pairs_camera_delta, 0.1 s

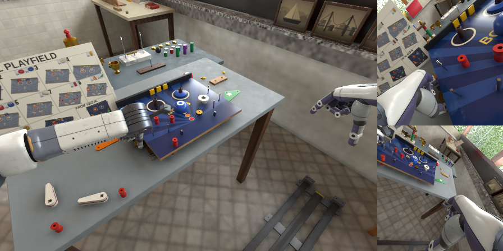R 362 -3 471, 0 72 70, -32 -66 68, 72, tips 15 -12 123, 15 106 123, 6 43 75, -10 40 66, -21 39 59. L -189 62 679, -1 72 70, 62 55 -56, 18, tips 15 -23 125, 15 -70 125, 6 -44 74, -10 -40 66, -21 -39 60. Base. Head -13 44. Camera 1333, 0 -72 -70

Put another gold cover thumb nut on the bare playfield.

R: position x=+0 y=+0 z=+0 grip=-1 thumb thumb_x=+0 thumb_y=+0 thumb_z=+1 index index_x=+0 index_y=+0 index_z=+0 middle middle_x=+0 middle_y=+0 middle_z=+0 ring ring_x=+0 ring_y=+0 ring_z=+0 little little_x=+1 little_y=+0 little_z=+0 | L: position x=+0 y=+0 z=+0 grip=-2 thumb thumb_x=+0 thumb_y=-3 thumb_z=-1 index index_x=+1 index_y=+0 index_z=+0 middle middle_x=+0 middle_y=+0 middle_z=+0 ring ring_x=+0 ring_y=+0 ring_z=+0 little little_x=+0 little_y=+0 little_z=+0
